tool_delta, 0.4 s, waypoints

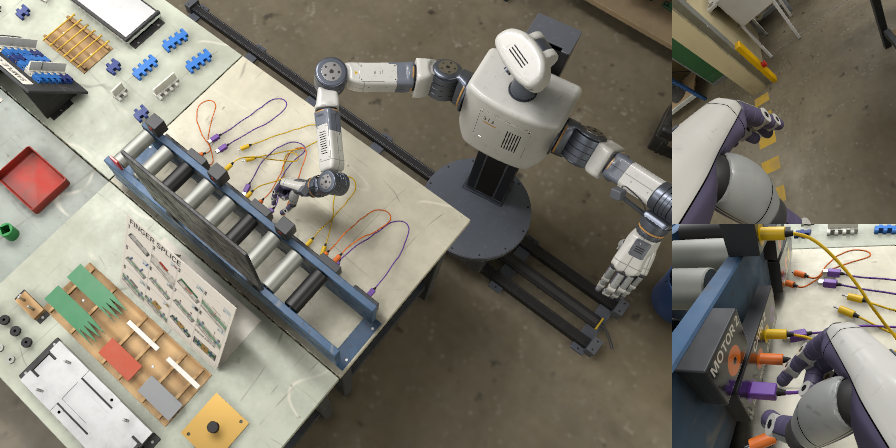R -235 1796 796, -50 75 -43, -64 0 77, 15, tips 15 26 124, 15 67 126, 6 44 72, -10 40 66, -22 40 58. L 604 1463 476, 0 100 0, 52 0 85, 96, tips 15 12 123, 21 -106 124, 4 -106 125, -13 -107 122, -28 -104 102. Base. Camera 1880, -3 93 38, 100 3 0

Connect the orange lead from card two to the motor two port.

R474484535510509489499t500500500i500499500m500500502r500500500l501500501 L500499500 B500500500
